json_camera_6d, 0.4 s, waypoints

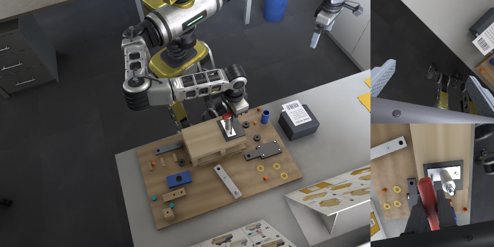R 170 -28 1023, 10 53 84, -43 -74 52, 16. L 527 -341 1101, 11 54 84, -66 67 -34, 110. Base. Camera 1109, -10 -53 -84
{"right": {"position": [0.170, -0.028, 1.023], "rotation": [-0.899, 0.411, -0.152, -0.427, -0.741, 0.519], "gripper": 0.016}, "left": {"position": [0.527, -0.341, 1.101], "rotation": [0.745, 0.515, -0.424, -0.659, 0.669, -0.345], "gripper": 0.110}, "base": [0.000, 0.000, 0.000]}

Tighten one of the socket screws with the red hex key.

{"right": {"position": [0.168, -0.034, 1.013], "rotation": [-0.727, 0.617, -0.302, -0.680, -0.581, 0.448], "gripper": 0.012}, "left": {"position": [0.527, -0.341, 1.101], "rotation": [0.745, 0.515, -0.424, -0.659, 0.669, -0.344], "gripper": 0.110}, "base": [0.000, 0.000, 0.000]}
